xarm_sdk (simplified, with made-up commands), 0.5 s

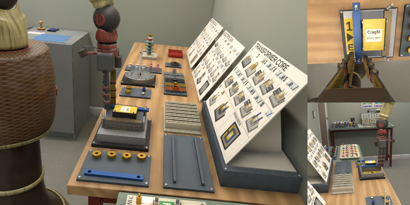R 348 -287 89, 3 -2 -100, -43 -91 0, 25. Base. Camera 113 -1156 498, 39 83 -41, 92 -39 9
arm.set_servo_cartesian([347.6, -286.5, 88.9, 179.9, -2.2, -25.2])
arm.set_gripper_position(163)
base.move(0.0, 0.0, 0.0)

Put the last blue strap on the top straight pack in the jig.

arm.set_servo_cartesian([315.8, -361.0, 121.1, 179.9, -2.3, -25.2])
base.move(0.2, 0.1, 0.0)
